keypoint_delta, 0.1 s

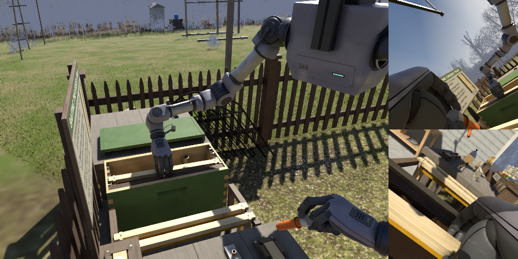R -120 719 995, 5 99 -15, 33 -16 -93, 27, tips 14 24 125, 22 67 126, 5 66 125, -13 68 121, -31 63 109. L 261 490 481, -59 69 42, 48 72 -51, 16, tips 16 -31 124, 22 -60 124, 5 -63 125, -12 -43 56, -28 -40 51. Base. Camera 783, 0 47 88, 100 1 0

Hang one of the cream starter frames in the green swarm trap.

R501476496500500506503499498t500499499i500501499m500505500r500503500l499502500 L500500500494488507508510491t504465484i499519491m500516492r500501501l500501501 B500500500
